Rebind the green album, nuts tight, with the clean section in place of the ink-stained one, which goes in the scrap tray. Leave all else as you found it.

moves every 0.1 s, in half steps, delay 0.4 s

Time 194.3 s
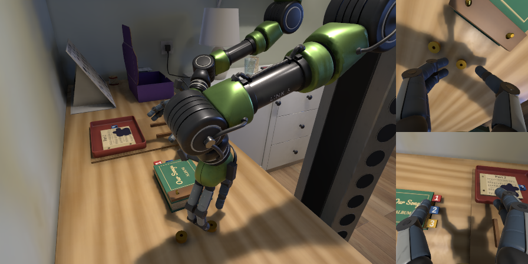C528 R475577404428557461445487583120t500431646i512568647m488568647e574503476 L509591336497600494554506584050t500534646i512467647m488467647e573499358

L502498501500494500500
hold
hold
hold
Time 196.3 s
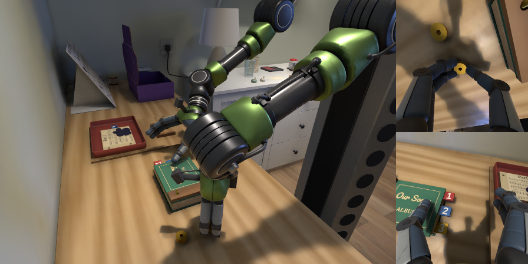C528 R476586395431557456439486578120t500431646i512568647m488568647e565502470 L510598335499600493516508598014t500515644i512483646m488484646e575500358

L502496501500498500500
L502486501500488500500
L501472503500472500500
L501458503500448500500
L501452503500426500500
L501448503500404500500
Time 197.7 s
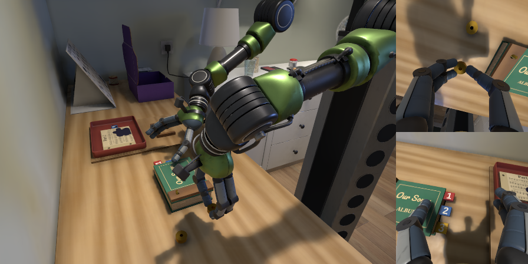C528 R476586395431557456439486578120t500431646i512568647m488568647e565502470 L510585337505600494435508576014t500515644i512483646m488484646e591503366

L491498533501446503500
L494498522501468503500
L499498513
hold
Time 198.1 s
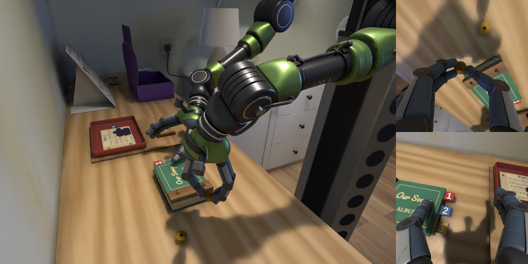C528 R476586395431557456439486578120t500431646i512568647m488568647e565502470 L508583343508600498403508524014t500515644i512483646m488485646e599503370

hold
hold
hold
R499506502
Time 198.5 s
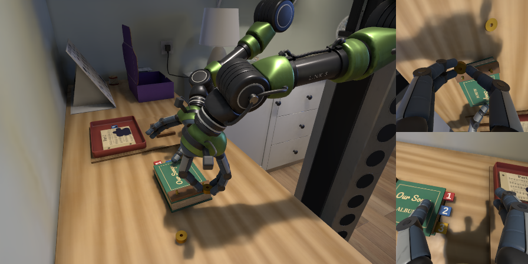C528 R476586395431557456439486578120t500431646i512568647m488568647e565502470 L507583348507600500400507500014t500515644i512483646m488485646e600503371

R499518502500498500500
R498526504
R498526504
R500522504
hold
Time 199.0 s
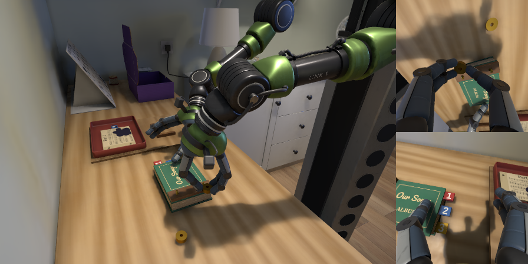C528 R476586395431557456439486578120t500431646i512568647m488568647e564502470 L507583348507600500400507499014t500515644i512483646m488485646e601503371

R503518504t500501500
hold
Rt500502501
hold
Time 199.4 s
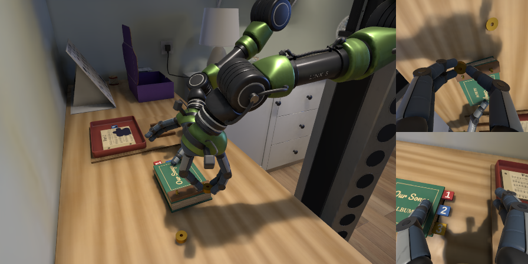C528 R476589395431556454438488578121t500430645i512568647m488568647e561501468 L507583348507600500400507499014t500515644i512483646m488485646e601503371

Rt500503501
Rt500503501
L500500504
R504516502 L496502522
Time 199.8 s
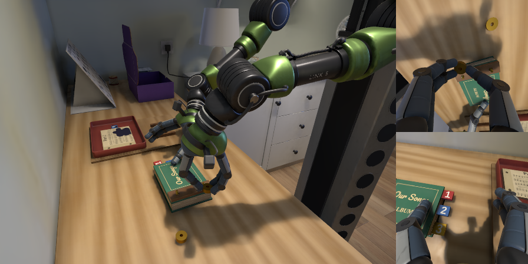C528 R475589395432556453438490578121t500429645i512568647m488568647e560500467 L507583348507600500400507499014t500515644i512483646m488485646e600503371

Rt500504502 L492504545498500499500
L492504556
L492504551
L495504535
L497506516
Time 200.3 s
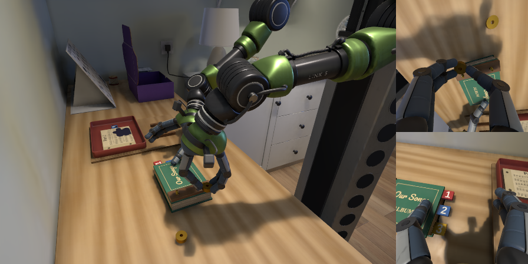C528 R475589395432556453438490578121t500430645i512568647m488568647e560500467 L506583350507600500400507499014t500515644i512483646m488485646e600503371

L498506504
Rt500504501 L500506500
Rt500505501 L500506500
R503516504 L500508500
